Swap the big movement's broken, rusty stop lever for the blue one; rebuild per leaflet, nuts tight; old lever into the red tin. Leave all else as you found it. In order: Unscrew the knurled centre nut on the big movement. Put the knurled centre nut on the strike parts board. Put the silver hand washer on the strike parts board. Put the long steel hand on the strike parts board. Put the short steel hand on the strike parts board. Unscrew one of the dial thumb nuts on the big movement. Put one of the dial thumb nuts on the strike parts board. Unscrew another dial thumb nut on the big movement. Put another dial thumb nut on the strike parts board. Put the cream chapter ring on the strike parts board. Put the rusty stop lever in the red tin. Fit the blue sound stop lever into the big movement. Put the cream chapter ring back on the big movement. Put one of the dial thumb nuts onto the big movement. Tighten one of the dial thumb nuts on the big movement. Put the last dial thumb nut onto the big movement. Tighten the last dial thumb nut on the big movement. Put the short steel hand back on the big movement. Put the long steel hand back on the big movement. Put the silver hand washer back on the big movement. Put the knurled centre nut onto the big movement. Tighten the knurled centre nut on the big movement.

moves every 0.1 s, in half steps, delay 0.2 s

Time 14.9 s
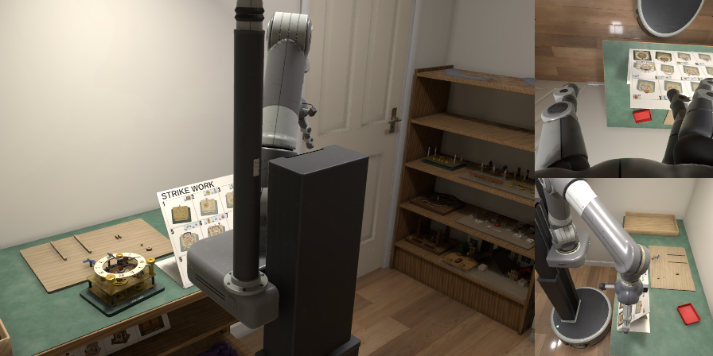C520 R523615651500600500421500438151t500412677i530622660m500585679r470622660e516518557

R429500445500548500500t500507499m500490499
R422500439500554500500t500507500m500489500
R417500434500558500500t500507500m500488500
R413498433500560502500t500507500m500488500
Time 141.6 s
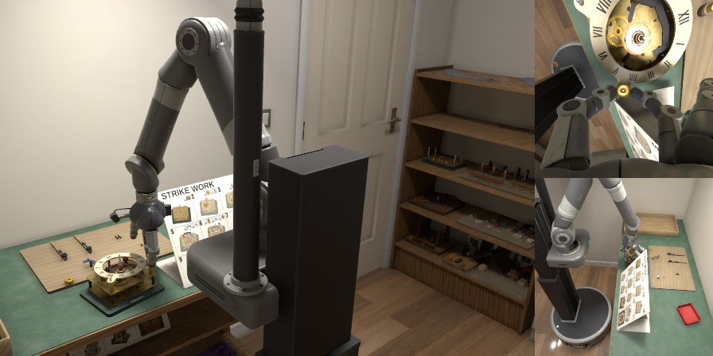C520 R422675570500600500462500592020t500477676i530620661m500520677r470620661e466521544

Ri500492506r500492506
Ri500492505r500492505
Ri500492505r500492505
Ri500504497r500503498
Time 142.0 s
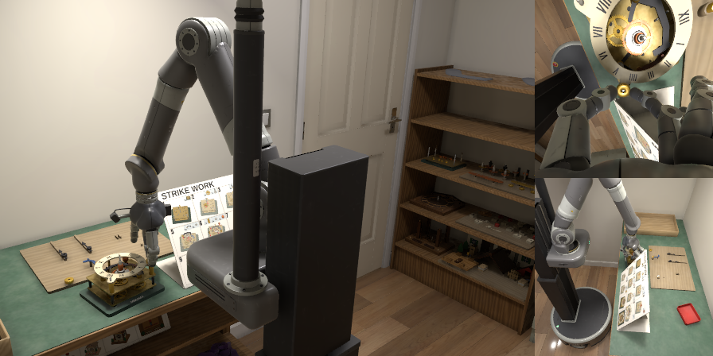C520 R422675570500600500462500592020t500477676i530611668m500520677r470611668e466521544

Ri500505497r500505497
hold
Ri500505497r500505497
Ri500505497r500505497
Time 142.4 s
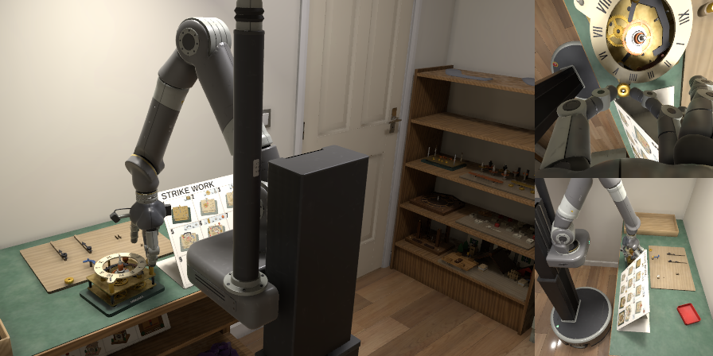C520 R422675570500600500462500592020t500477676i530612667m500520677r470612667e466521544

Ri500505497
Rr500502499
hold
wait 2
R500500500500460500500
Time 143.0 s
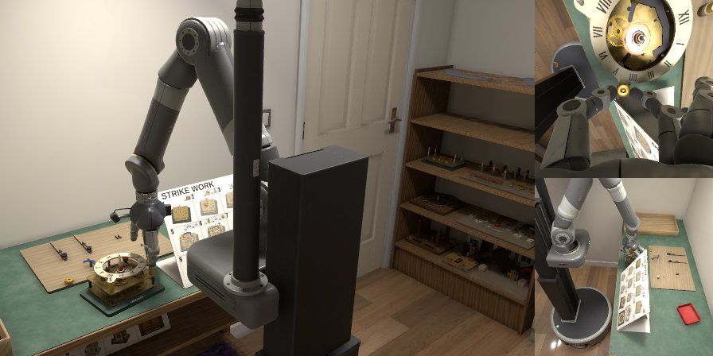C520 R422675570500600500462500592020t500477676i530617663m500520677r470616665e466521544

R500500500500418500500
R500502500498404500500
R500502500498400500500
R500504498500400500500
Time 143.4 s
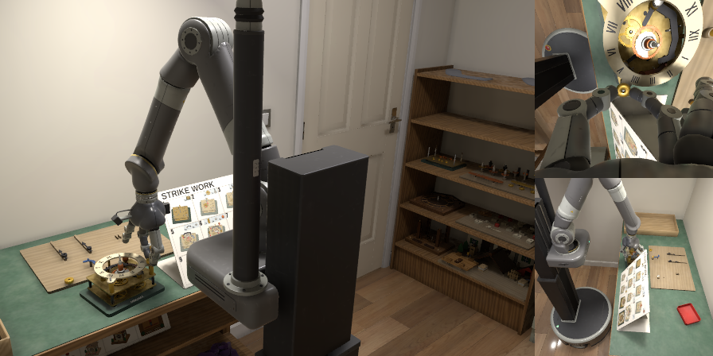C520 R422675570500600500435500576018t500478675i530618663m500519677r470617664e468521546

R500504498500400500500
R500504498500400500500
R500504498500400500500
R500502498500400500500e519508533
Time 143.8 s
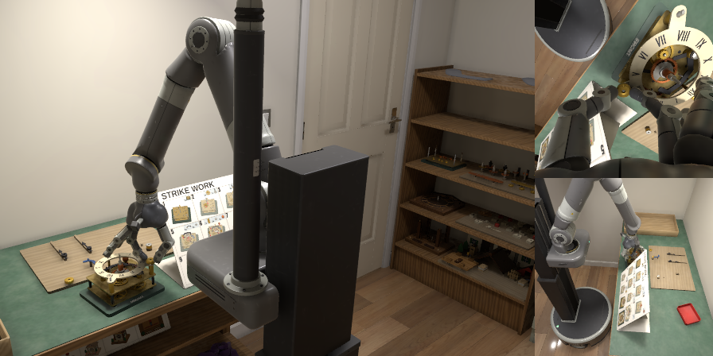C520 R422675570500600500400500509018t500478675i530618663m500520677r470617664e471522552

R501504496500400500500
R503504497500400500500
R503502497500400500500
R503504497500400498500
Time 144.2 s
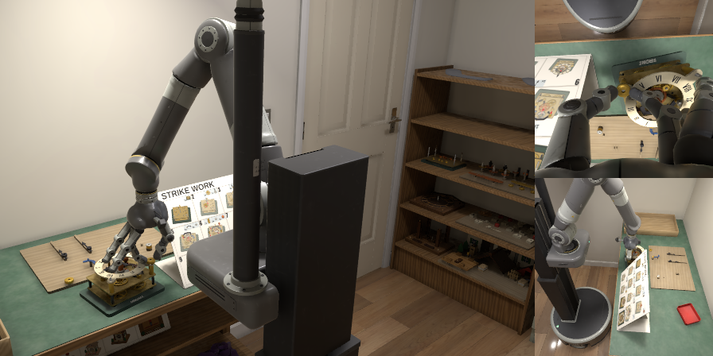C520 R422675570499600500423500436018t500478675i530618663m500519677r470617664e475523558

R503504497500400498500
R502504499498400500500
R504504499498400500500
R504504499500400500500
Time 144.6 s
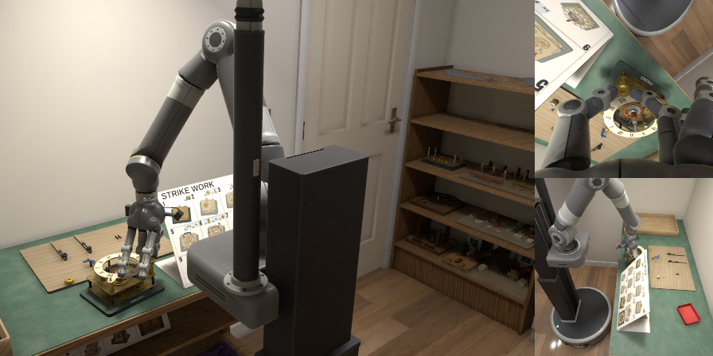C520 R422675570500600500490500401018t500478675i530618663m500519677r470617664e479525564

R505504497500406500500
R504504499500442498500
hold
hold
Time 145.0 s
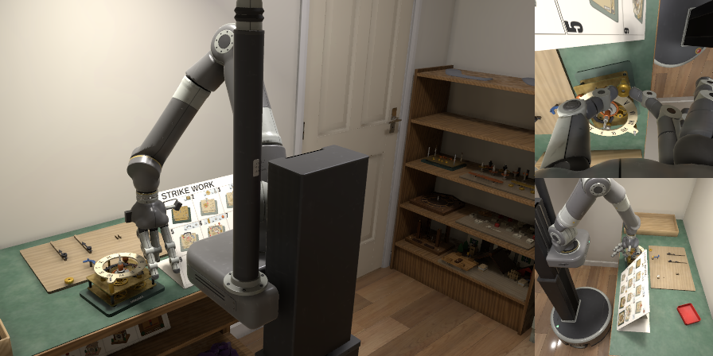C520 R422674570499600500561500421018t500478675i530618663m500519677r470617664e484528571

hold
R504502499t500505498i500503497m500494498r500503498
R504500499498504500500t500502499i500501499m500498499r500501499
R504500499498520500500t500499500i500500501m500501500r500499501
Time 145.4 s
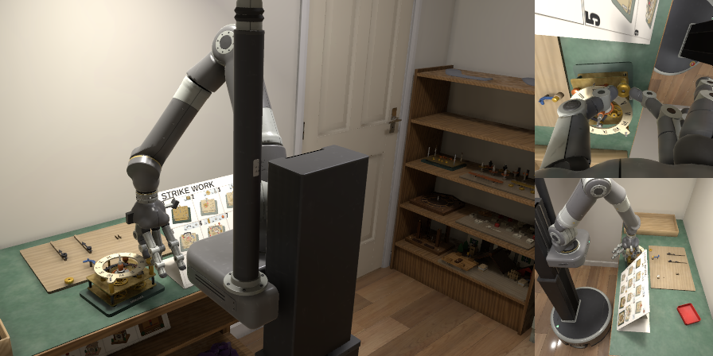C520 R422674570500600500568500426018t500478675i530618663m500519677r470617664e484528571

R502498499500542500500t500498500m500503500
R500498498500568500500t500497500m500504500r500499501
R500500498500586500500t500496500m500505500
R500500500500594500500t500494500i500503498m500505500r500503497
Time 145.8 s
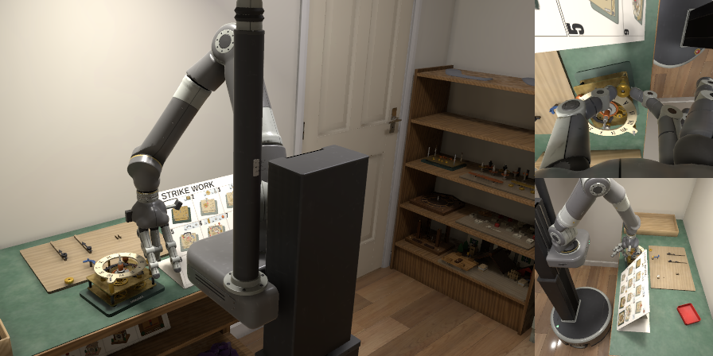C520 R423674570499600500549500413022t500476675i530618662m500521677r470617663e484527570

R498500500498596500500t500496500i500505496r500505495
R498500500498596500500i500505496m500503501r500505496
R500500500500594500500i500503497r500507494
R500498500500594500500r500507494
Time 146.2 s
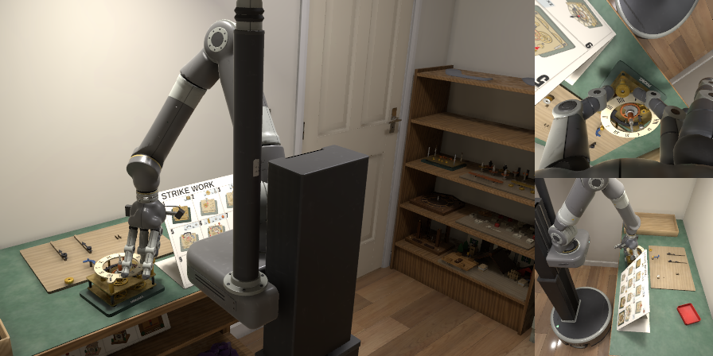C520 R422674569500600499479499402032t500471676i530622659m500526677r470617664e480524564

R500498500500596500500i500502498
R498500501500596500500i500504496r500504496
R500500502498594500500
R500500502498594500500
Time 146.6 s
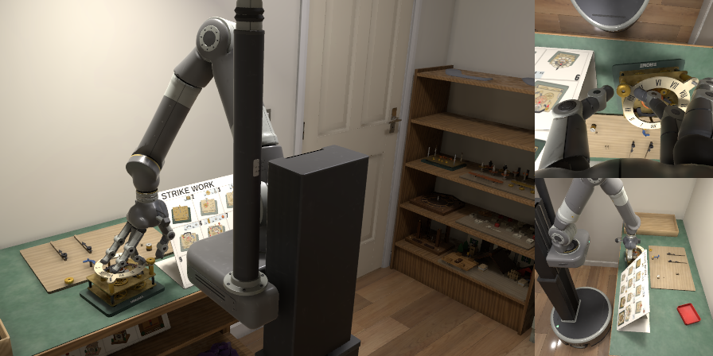C520 R422674569499600500413500450034t500471676i530622660m500528678r470623659e475522556

R500500500500594500500r500504496
R500500500500596500500
R500500500500596500500
R501500502500594500500
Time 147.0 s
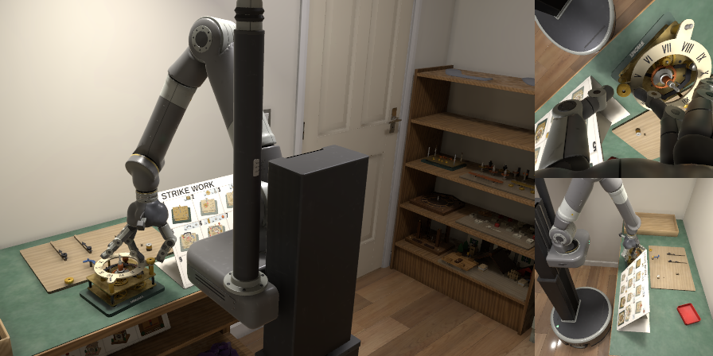C520 R422674570500600500401500513034t500471676i530622660m500528678r470621660e472521553

R502500500500594500500
R500502500500594500500i500505496
R500502500500588500500
R500502500500554500500i500503497
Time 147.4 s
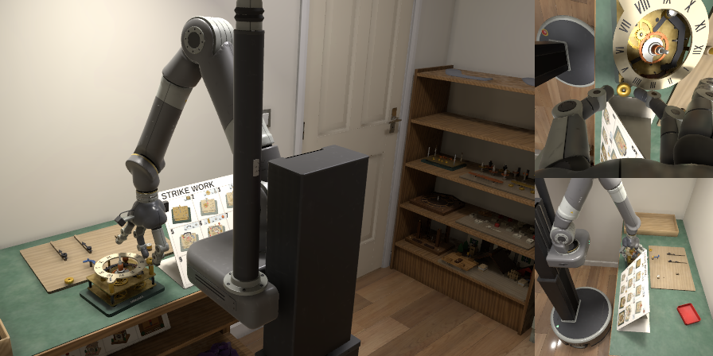C520 R422674570500600500436500577034t500471676i530622660m500528678r470621660e469521547

Ri500500499
Ri500499501
hold
R500500500500500500500t500503500m500496500r500503497
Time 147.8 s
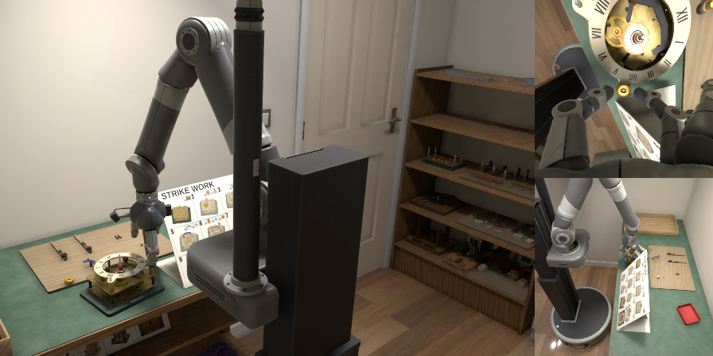C520 R422675570500600500464500593034t500471676i530624657m500528678r470621660e467521544

Rt500504500m500495500
Rt500504500m500495500
Rt500504500m500495500
Rt500504500m500495500
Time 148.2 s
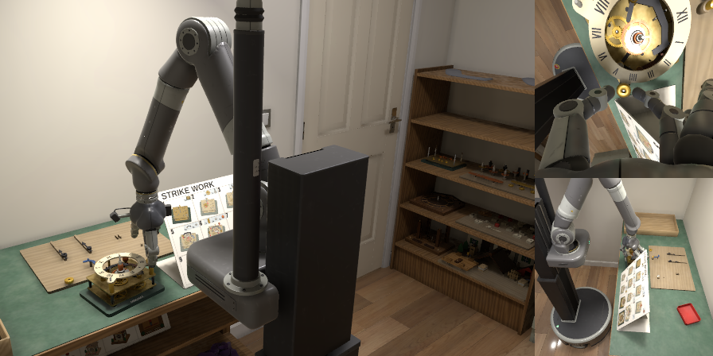C520 R422675570500600500464500593028t500473676i530625657m500524678r470621661e467521545

Rt500504500m500495500
Rt500499500m500499499
Rt500502499i500499501m500494498r500503497
Rt500505498i500495505m500490496r500499500
Rt500506498i500493506m500489496r500495504
Rt500506498i500491507r500494505
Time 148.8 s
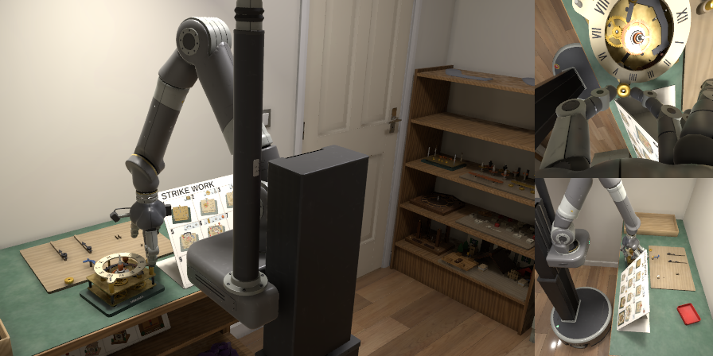C520 R422675570500600500464500593022t500476676i530624657m500521678r470620661e467521545

Ri500491507r500495504
Ri500494504r500496502
Ri500497502r500497502
Rr500498501
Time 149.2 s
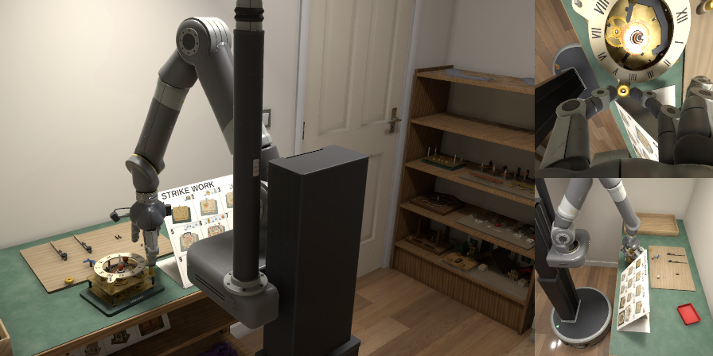C520 R422675570500600500464500593019t500477675i530612668m500520678r470612667e467521545

Rr500502499
Ri500502499r500502499
Rr500502499
Rr500502499
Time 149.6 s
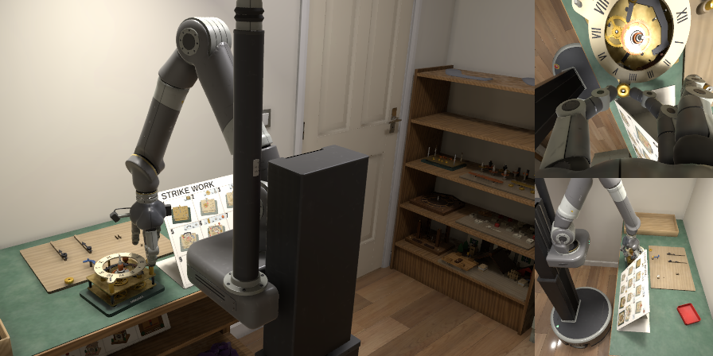C520 R422675570500600500464500593019t500477675i530606672m500520678r470605672e467521545

Ri500502499r500502499
hold
Ri500502499r500502499
hold
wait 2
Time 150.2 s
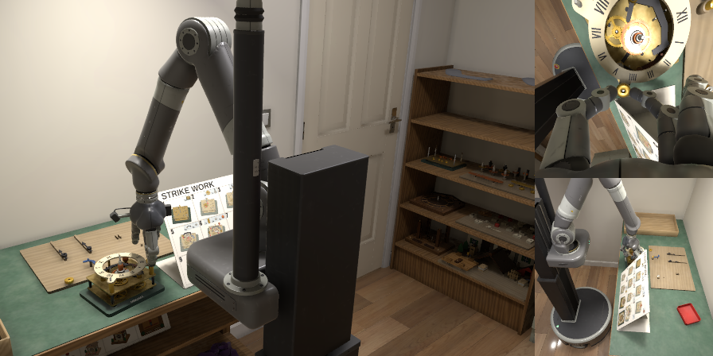C520 R422675570500600500464500593019t500477675i530608670m500520678r470608670e467521545

R500500500500456500500
R500500500500412500500
R500502500500400500500e519504531
R500502498500400500500
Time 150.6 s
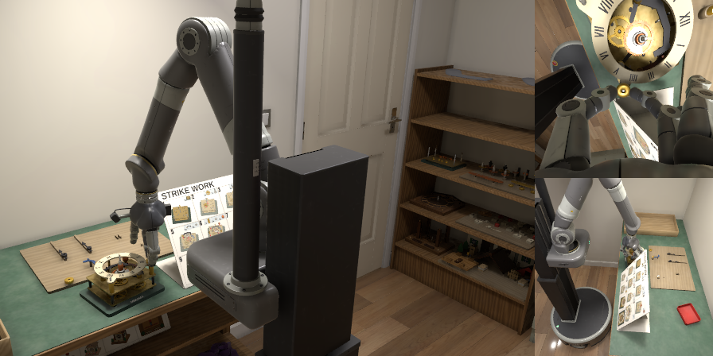C520 R422675570500600500452500588019t500477675i530610669m500520678r470609669e467521545

R500502498500400500500
R500502498500400500500
R500502498500400500500
R502502499500400500500
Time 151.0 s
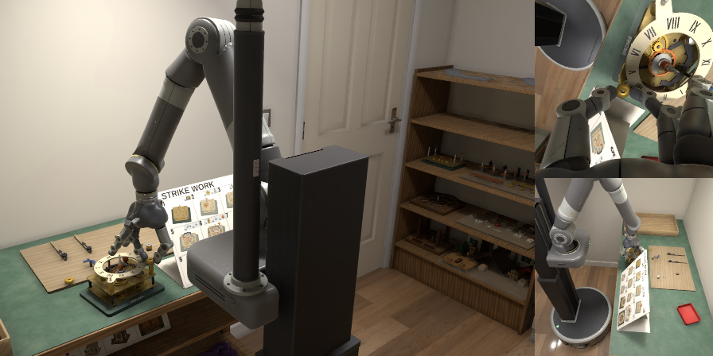C520 R422675570500600500404500529019t500477675i530610669m500520678r470609669e471522552

R502502499500400498500
R503502497500400498500i500502499r500502499
R503502497500400500500
R502502499500400500500i500502499r500502499
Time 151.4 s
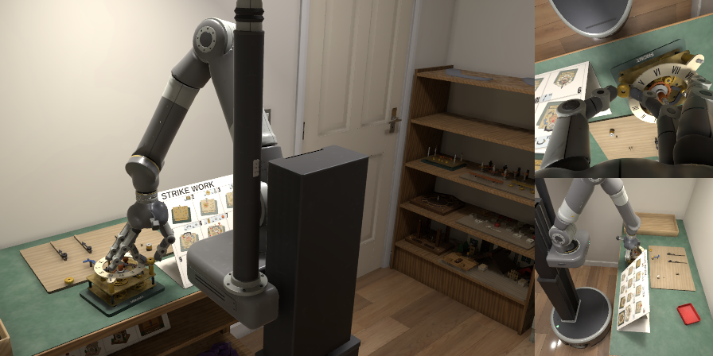C520 R422675570500600500412500453019t500477675i530610669m500520678r470609669e475523557

R504502499500400500500
R504502499500400500500
R504502499500400498500i500502499r500502499
R504502499500400498500
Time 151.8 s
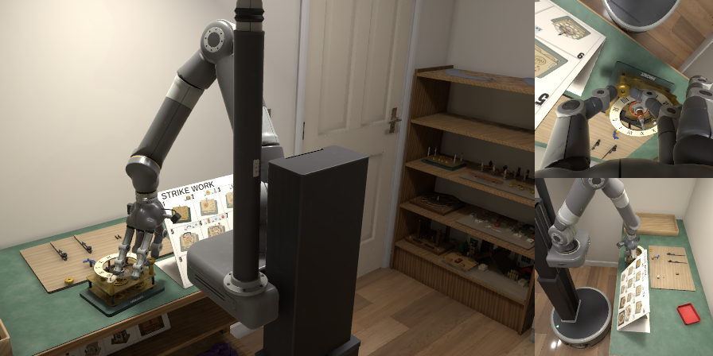C520 R422675569499600500471500404019t500477675i530611668m500519678r470611668e479524563

R504502499498400500500
R504502499498408500500
R504502499500444500500
R502502499500482500500
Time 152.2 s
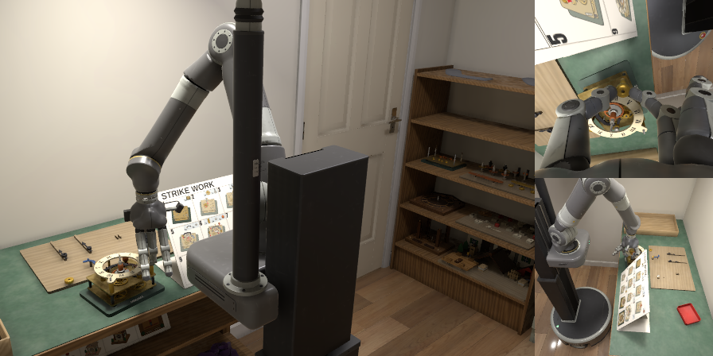C520 R422675569500600500547500412019t500476675i530612668m500519677r470611668e483527569

hold
hold
Rt500504499m500493498
R502498499500504498500t500501499i500501500m500498499r500501500
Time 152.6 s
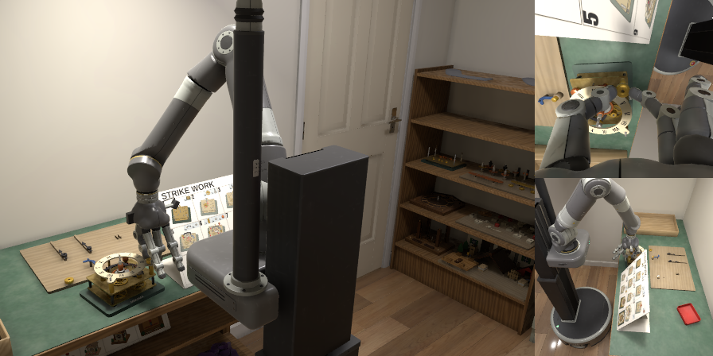C520 R422675569499600500568500426019t500476675i530611668m500519677r470611668e484528571

R502498500500520498500t500499500m500501500
R502498500500540500500t500498500m500503500
R500498500500566500500t500497500i500500501m500504500r500500501
R500498498500586500500t500496500i500498501m500505500r500498501
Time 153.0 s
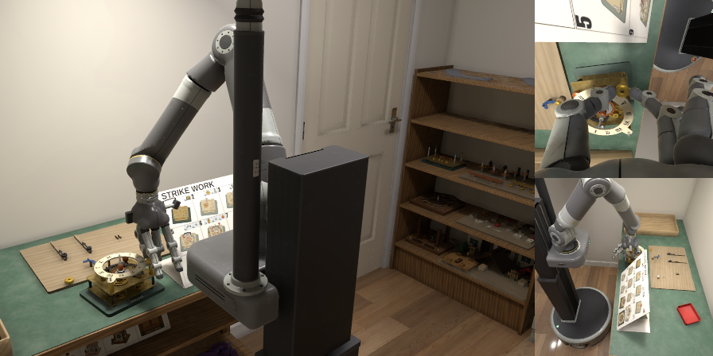C520 R423674569500600500559500419021t500475675i530611668m500519677r470611668e484528570

R498500500500594500500i500499501r500499501
R498500501500596500500i500507495m500504500r500507495
R498500501500596500500m500503500r500511492
R500498500500596500500i500514489r500507495
